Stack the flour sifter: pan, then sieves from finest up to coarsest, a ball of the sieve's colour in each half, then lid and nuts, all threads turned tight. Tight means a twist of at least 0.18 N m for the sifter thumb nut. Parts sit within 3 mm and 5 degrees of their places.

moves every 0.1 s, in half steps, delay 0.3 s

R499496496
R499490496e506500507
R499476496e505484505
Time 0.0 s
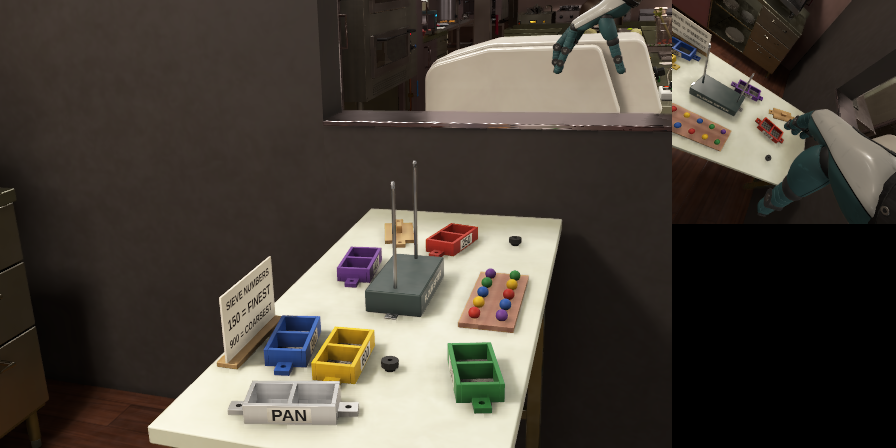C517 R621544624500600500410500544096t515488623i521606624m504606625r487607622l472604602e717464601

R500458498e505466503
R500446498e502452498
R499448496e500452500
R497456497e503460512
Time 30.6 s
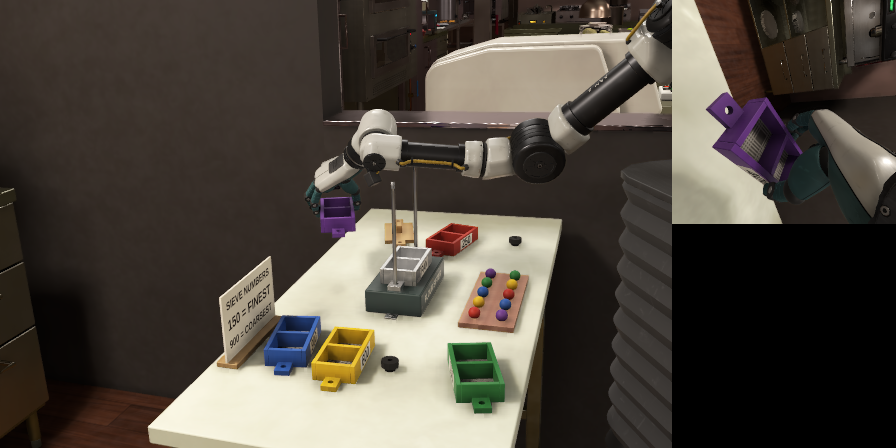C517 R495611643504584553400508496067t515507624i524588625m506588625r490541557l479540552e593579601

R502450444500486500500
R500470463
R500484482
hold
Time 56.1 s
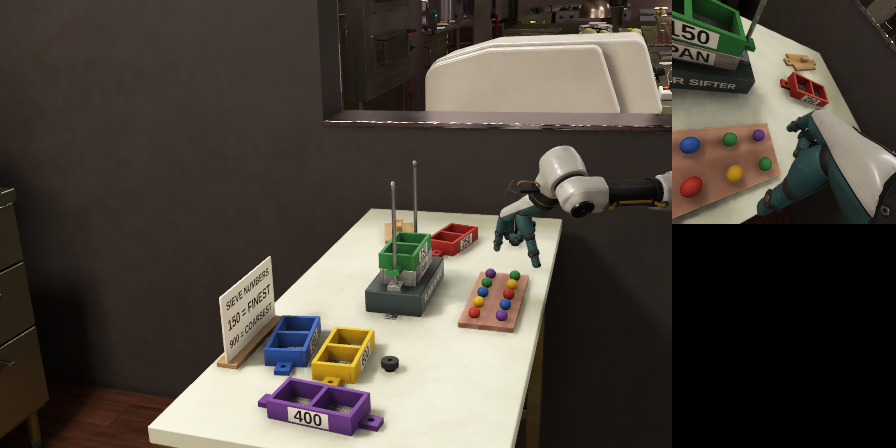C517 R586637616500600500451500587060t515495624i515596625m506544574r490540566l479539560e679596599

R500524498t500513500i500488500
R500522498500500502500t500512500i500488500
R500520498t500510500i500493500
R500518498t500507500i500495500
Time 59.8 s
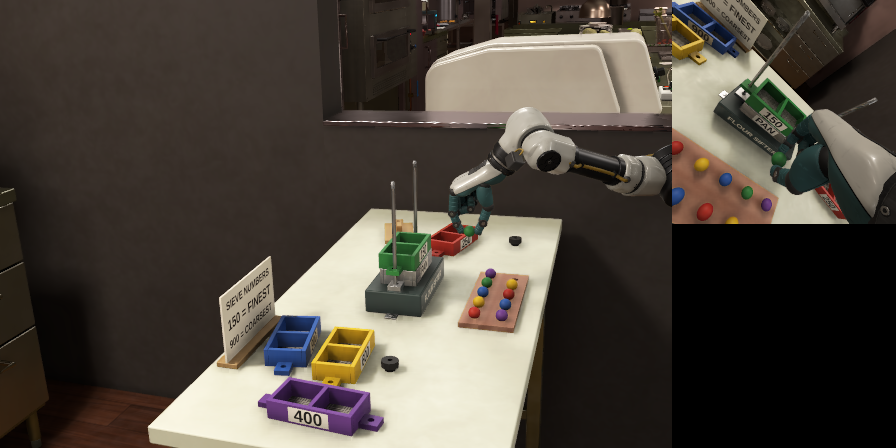C517 R557615603499600509402497521009t515529624i516561625m507545563r490543556l478542551e657593601

R442488507506462499500
R441494513504464499500
R446502524504464501500
R450508534504466501500
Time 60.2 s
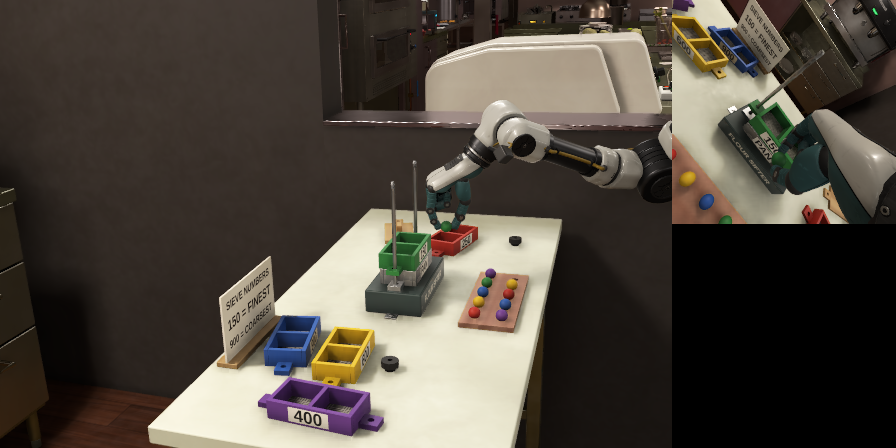C517 R545613603497599512400498494009t515529624i516561625m507545563r490543556l478542551e647590601

R459518546504466501500
R468524552504470499500
R482534541502478500500
R493542522502488502500
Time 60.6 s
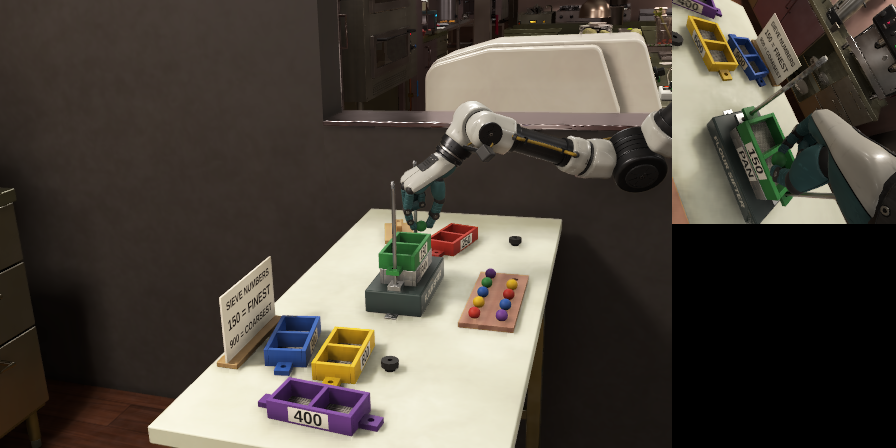C517 R534615610495599513405499470009t515529624i516561625m507545563r490543556l478542551e637584603

R499544506502494502500
R502536500
R503522497500500500500
hold
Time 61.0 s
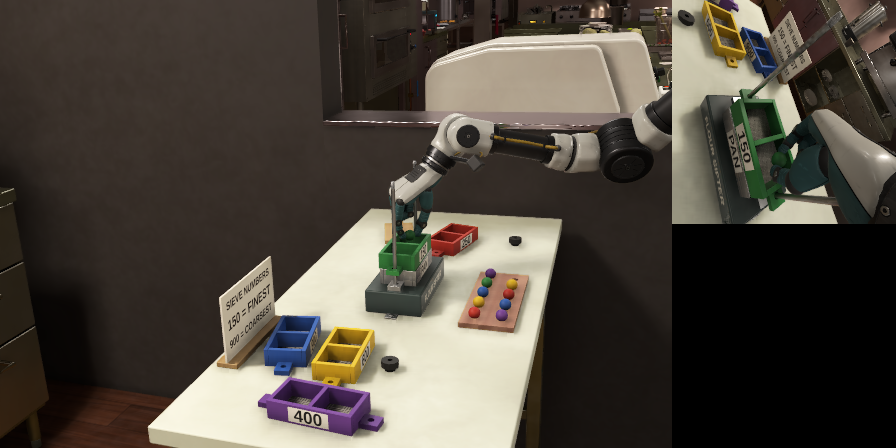C517 R532624616493599514408499460009t515529624i516561625m507545563r490543556l478542551e634581604

hold
hold
hold
hold
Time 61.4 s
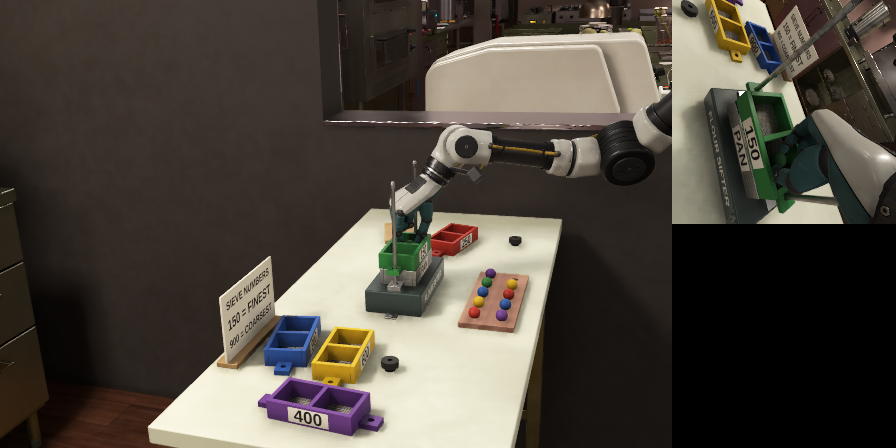C517 R532627616493599514408500460009t515529624i516561625m507545563r490543556l478542551e634582603

R503496497
R505494497
hold
hold
R502496500
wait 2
R500496498
R499496496
hold
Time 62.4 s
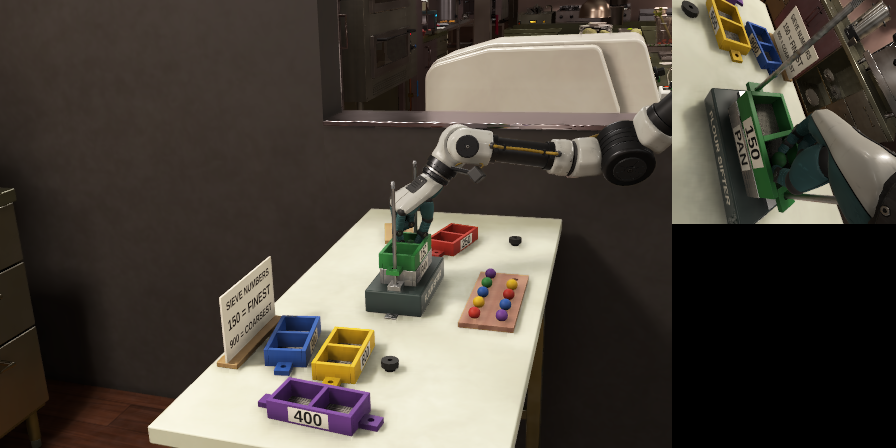C517 R532627616493599514408500460009t515529624i516561625m507545563r490543556l478542551e634582603

hold
hold
Rt502507498i501494498
Rt500501500i500499500
Rt500498500i500502500
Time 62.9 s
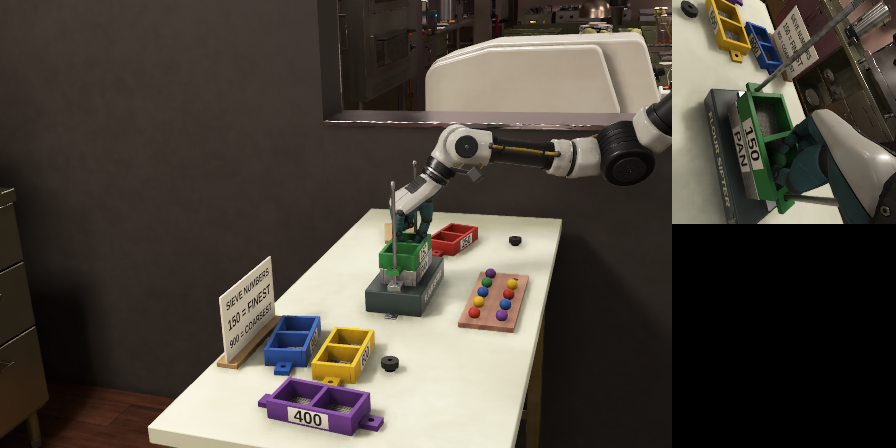C517 R532627616493599514408500460009t515529624i516561625m507545563r490543556l478542551e634582603

Rt499497500i500503500
hold
hold
R502490498
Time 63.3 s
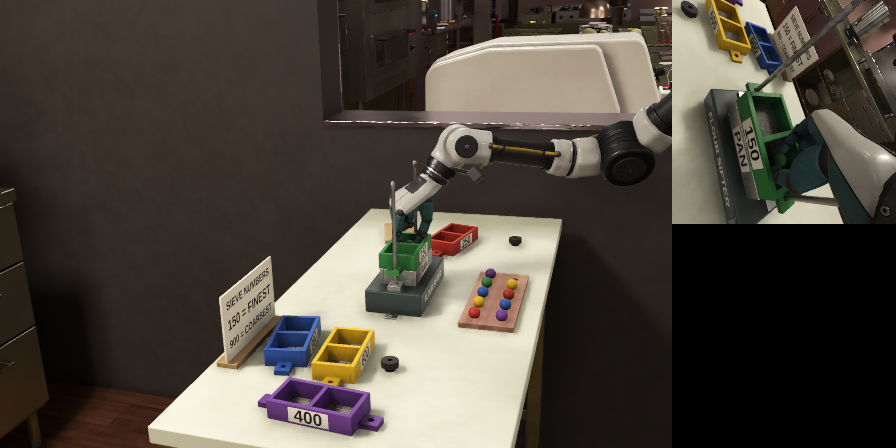C517 R532627616493599514408500460012t515527624i515563625m507545563r490543556l478542551e634582603

R502472498i500502500
R503456495
R508450490i500502500m500499504r500499502l500499501
R522456477t501500500m500500506r500498506l501498505
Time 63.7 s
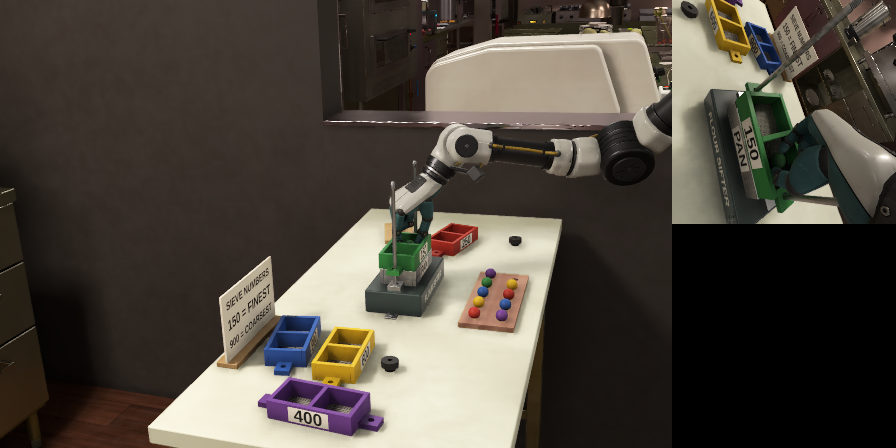C517 R532625616493599514408500460014t514526624i516565625m507545563r490543556l478542551e634582603

R542464460m500500506r500498504l500498504
R563480453496500499500m500501504r500497504l501498506
R580500464493500497500m500500502r500498504
R591522484489502494500m500500502l501499504
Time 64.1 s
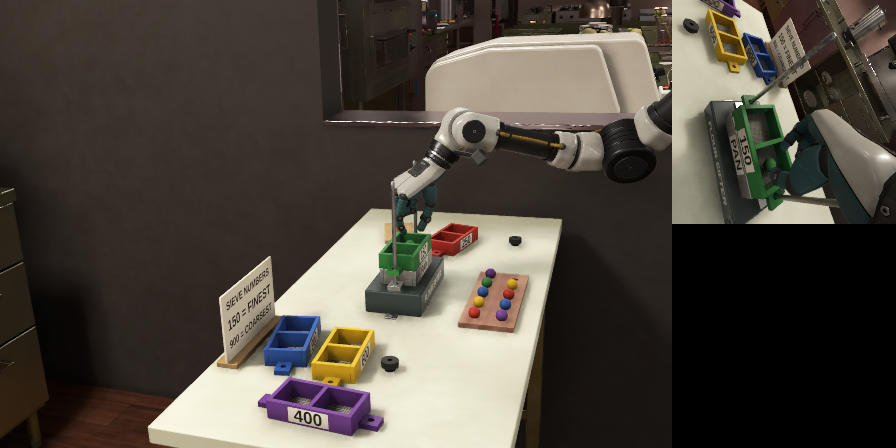C517 R535617611493599514408499460015t515526624i516567625m507544568r490541560l478540554e638582606

R596542499486502493500m499500502
R594556508484500493500r500500502
R592564508486500493500m500500502r500501501
R580562503489500494500i499500500r500501501
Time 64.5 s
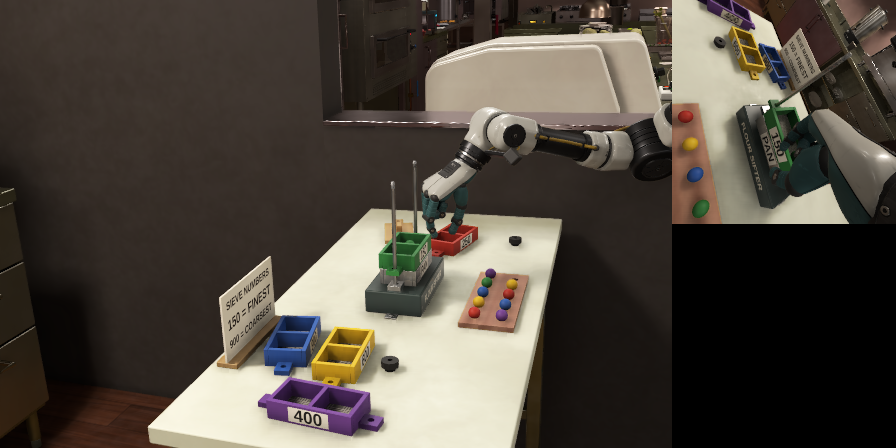C517 R553621607496600508408499461015t515526624i516567625m507544571r490539564l479539559e655582617

R556552496r500501501
R533536493498500498500m500499501
R513518495
Rm500499501
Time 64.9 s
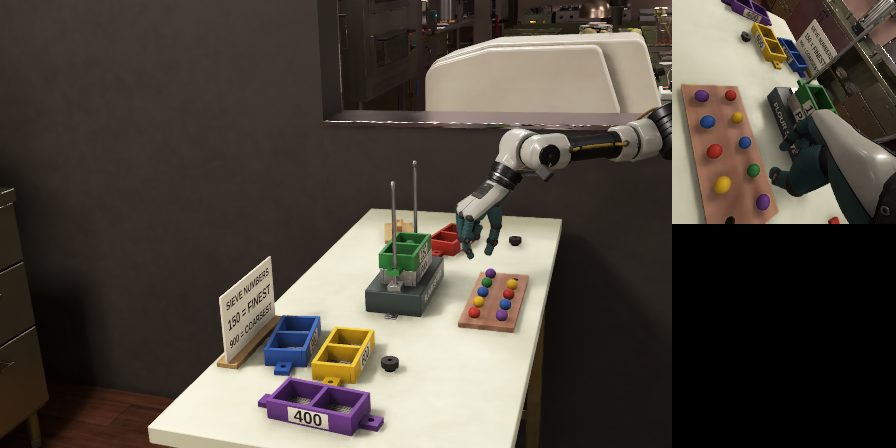C517 R568633608499600500408499461015t515526624i515567625m507544573r490540565l479539559e670576626

hold
hold
hold
hold
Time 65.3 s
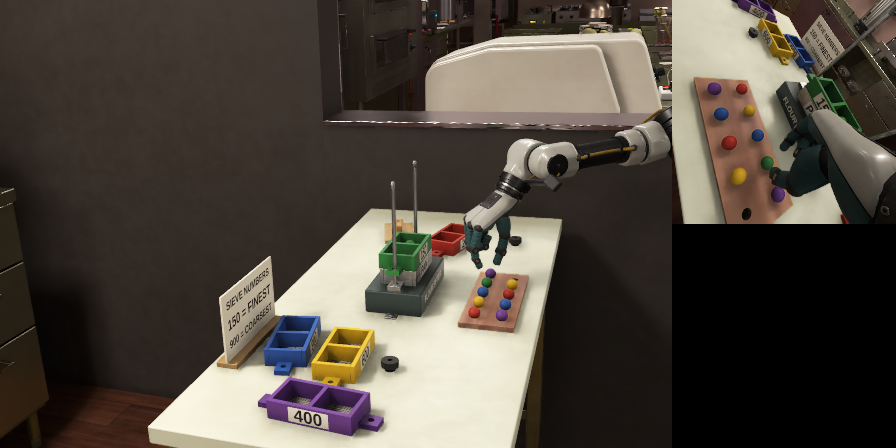C517 R570636608500600500408500461014t515526624i515567625m507543574r490540566l479539559e671577625

hold
R498498498
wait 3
R499518496t500496500i500504500
R499540496
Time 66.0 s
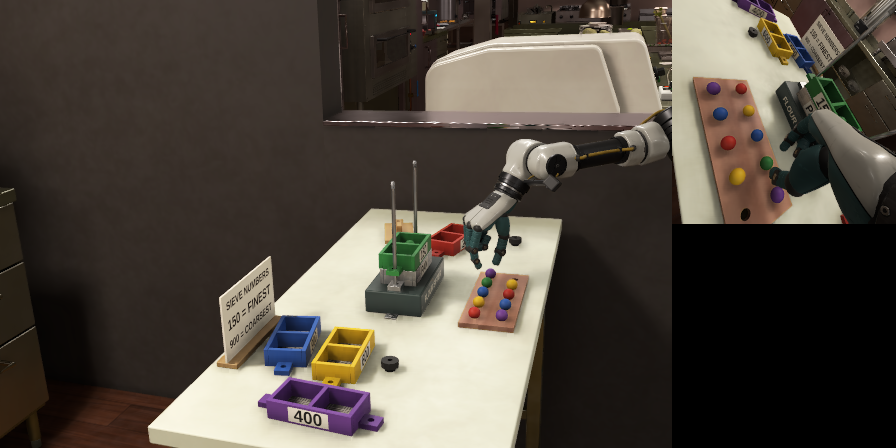C517 R570636608500600500408500461014t515526624i515567625m507543574r490540566l479539559e671577625

R502548498
R502540498
R502524498
hold
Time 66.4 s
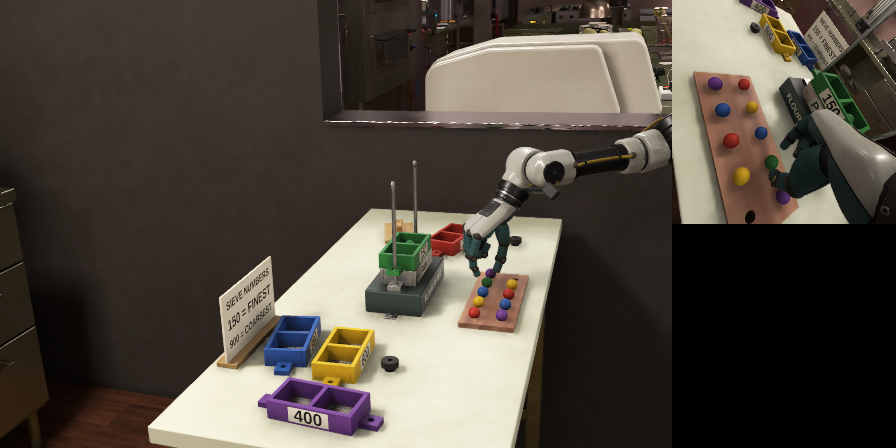C517 R570642607500600500408500461020t515522624i515571625m507543574r490540566l479539559e670582620

hold
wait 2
Rt500505500i500496500
hold
Ri500496500
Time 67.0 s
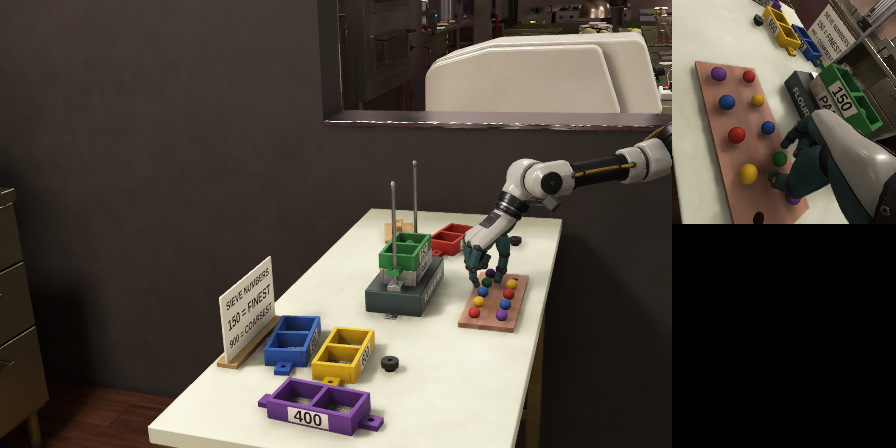C517 R570646607500600500408500461020t515522624i515571625m507543574r490540566l479539559e670584618

Rt500504500i500496500
Rt500503500i500496500
Rt500503500i500496500
Rt500503500i500496500
Rt500499500i500499500
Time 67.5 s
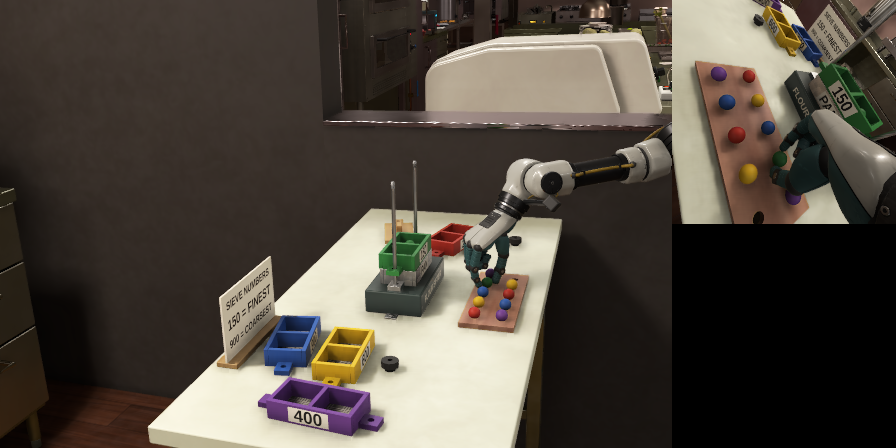C517 R570646607500600500408500461011t515529624i515565625m507543574r490540566l479539559e670584618

Rt500503499i501496499
Rt500508498i501492498m500500497r500500497l500501498
R500496498t501511497i502489497l501500497
R498482498m500500497r500500497l501500497
R491466498t501511497i501489497m500500497r500500497l501501497
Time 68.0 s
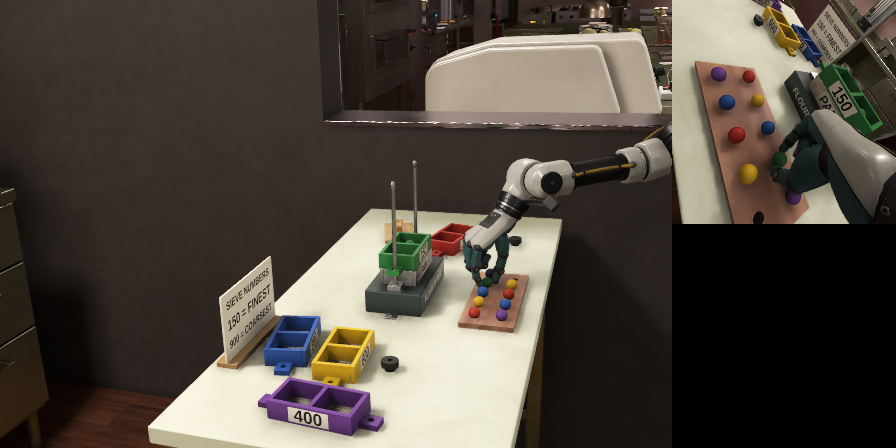C517 R570646607500600500408500461009t515530624i515563625m507543574r490540565l479539559e670584618

R474446493m500500497r500500497l501500497
R453428490m500500497r500500497l500500498
R433416492m500500497r500500497l500500498
R423412492
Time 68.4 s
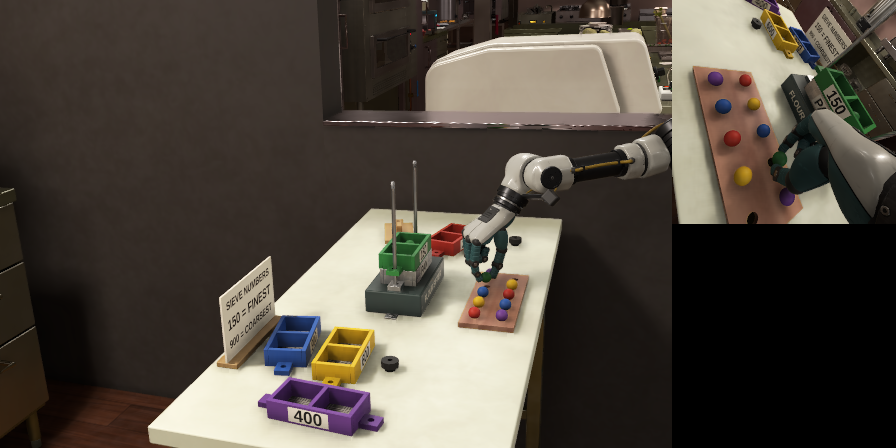C517 R568640607500600500408500461008t515530624i515562625m507543569r490540561l479540555e669582620

R415416494m500500497r500501498l500501498
R409420497498500502500
R403436495m500500497r499501498
R401456489
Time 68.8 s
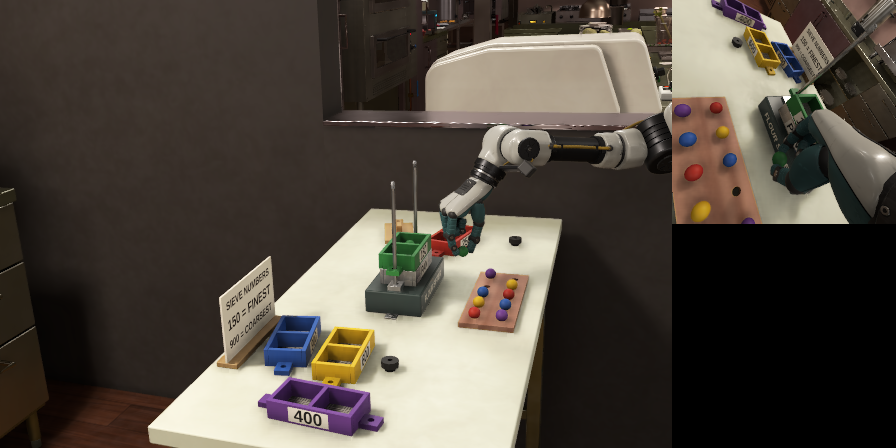C517 R553624606500600500408500461008t515530624i515562625m507543566r491540558l479540553e654582617

R407486477m500501498r499501499l500501499
R422512470
R451534474
R478546484r500502499
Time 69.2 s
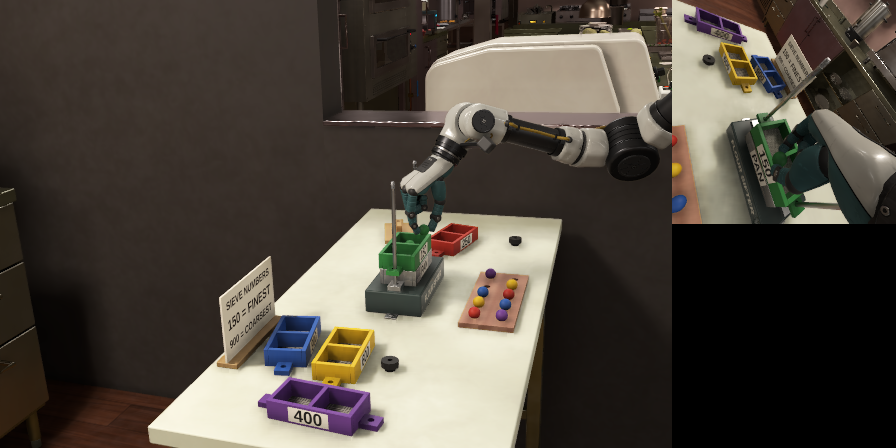C517 R533615604499600499408499461008t515530624i515562625m507544563r490541557l479541552e633580604

R497546495
R502538500
R504522499
hold
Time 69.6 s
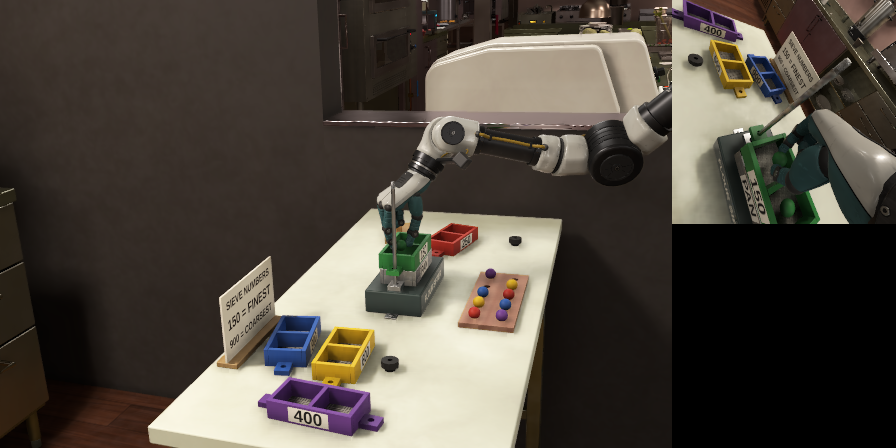C517 R526624601499600499408499461008t515530624i515562625m507544563r490543556l478541551e626580595

R502498498
hold
hold
Rt501506499i501495499
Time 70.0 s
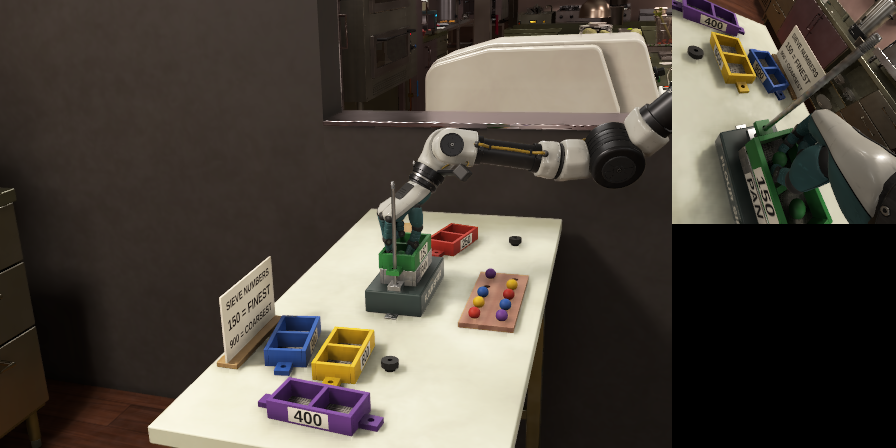C517 R526627601499600499408499461008t515530624i515562625m507544563r490543556l478541551e626581594

Rt499500500i500499500
Rt500498500i500502500
Rt500497500i500503500
hold
hold
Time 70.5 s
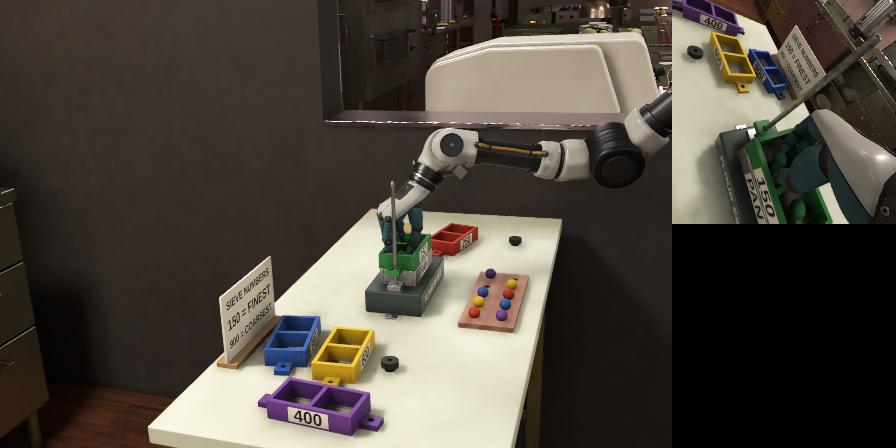C517 R526627601499600499408499461010t515529624i515564626m507544563r490543556l478541551e626581594

Ri500502500m500499505r500498504l500500503
R504496499500500502500m500498507r500499503l500499503
R504486499m499499509r500498507l501498506
R502468500m499500505
R506454499500502500500m499501504r500499504l501499504
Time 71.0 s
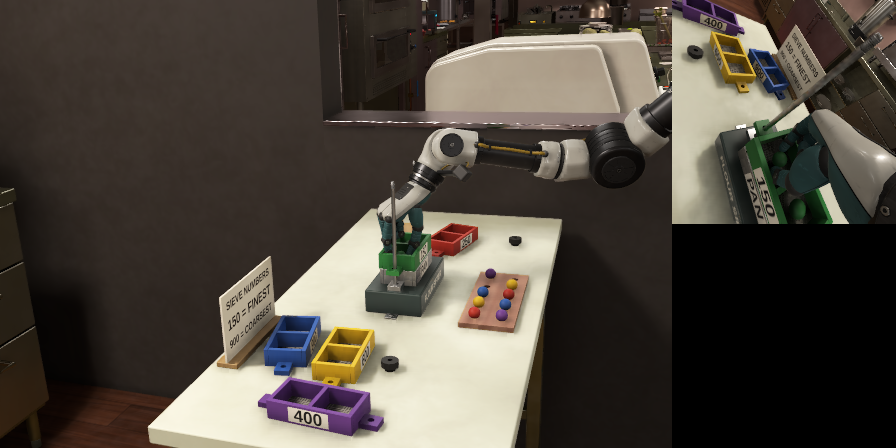C517 R526627601499600499408499461013t515527624i515567626m507544565r490542558l478541552e626581594

R515450501500504500500r500499503
R537454510500510500500t500499500r500500502l500500502
R564458523500518500500m500500501r500500502
R589470534500526498500m500500501
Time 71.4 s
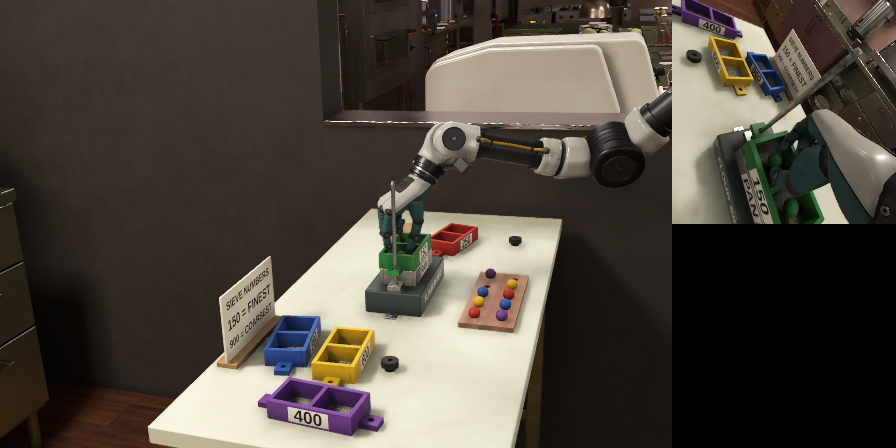C517 R527621601498600499408498462014t515527624i515568626m506543572r490541564l479539558e628581597

R601480541500530498500
R594492553500534500500
R577506571498536500500
R556518588498538498500
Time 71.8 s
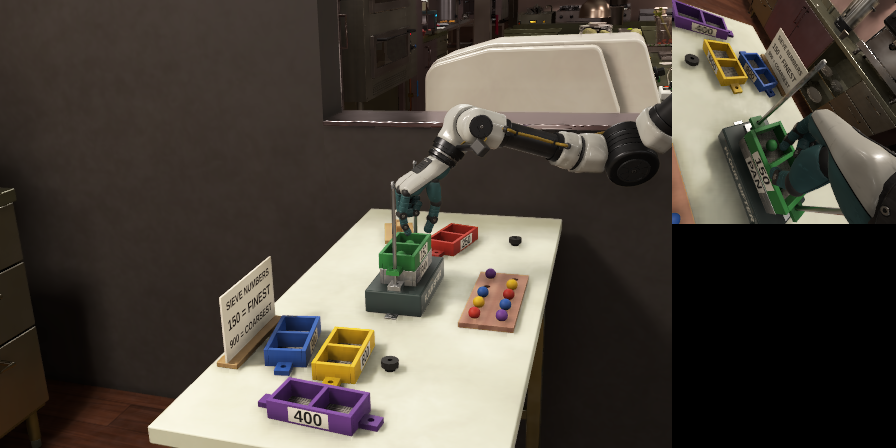C517 R540615606498600500403499475014t515526624i515568626m506543573r490540566l479539559e645582611

R540526598500538498500
R527530603500540498500
R522530608500540498500
R518530609500540500500
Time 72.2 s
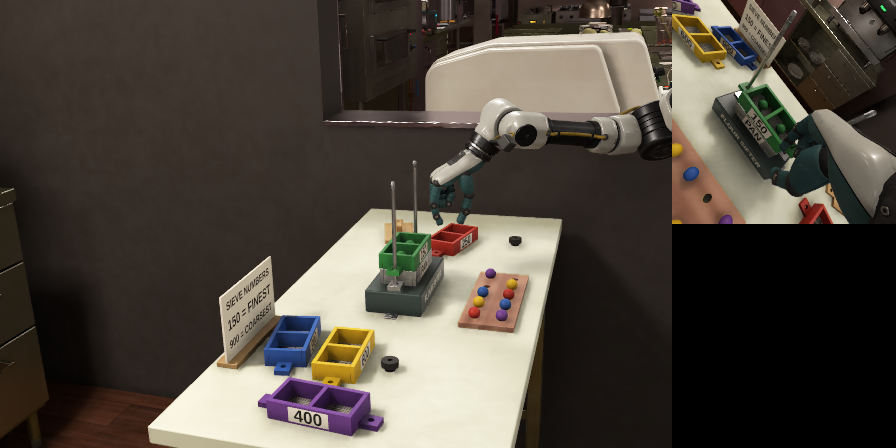C517 R555617622498600500400498500015t515526624i515568626m506543574r490540566l479539559e661572628

R516530609502538500500
R515530607502534500500
R513528608502532500500
R511528608500530500500
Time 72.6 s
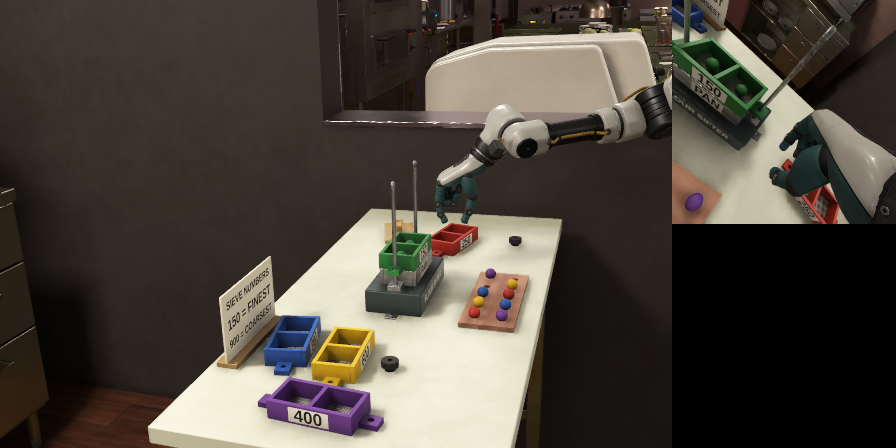C517 R559624644499600499404499527015t515526624i515568626m506543574r490540566l479539559e663567632

R511530606500526500500
R510528590502520500500
R508524564502514500500
R506516536502508500500
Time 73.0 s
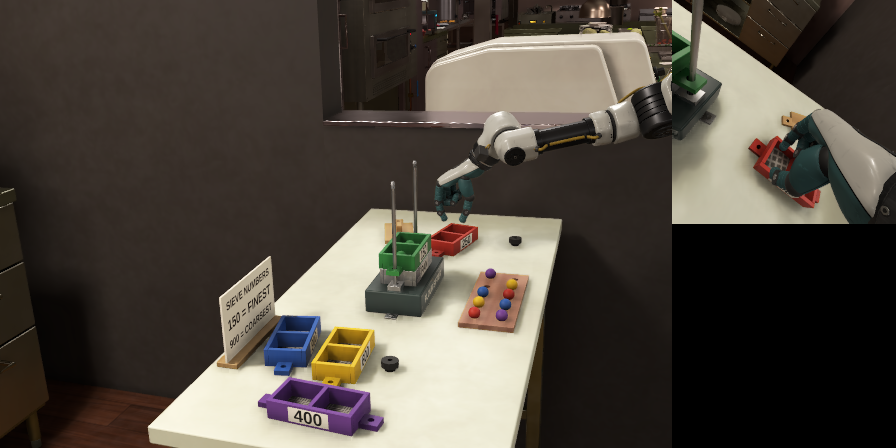C517 R561630667499600499412500548015t515526624i515568626m506543574r490540566l479539559e658568631

R505508511
hold
hold
hold
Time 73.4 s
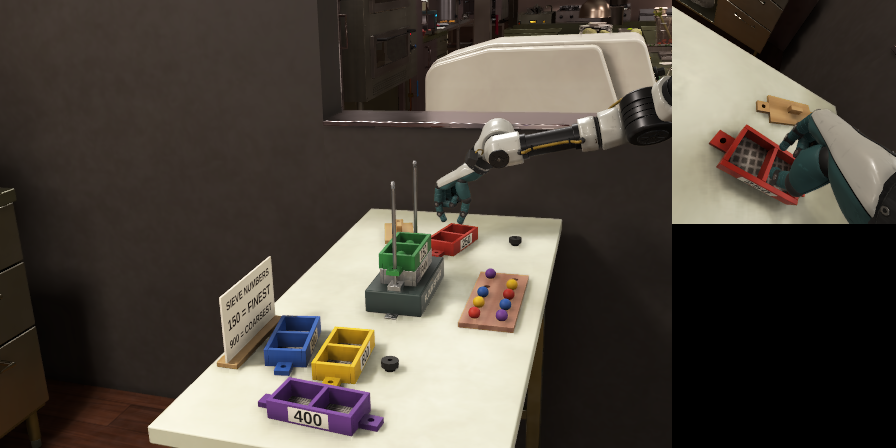C517 R562635679500600499417500555015t515526624i515568626m506543574r490540566l479539559e653570628

hold
hold
R502494498
hold
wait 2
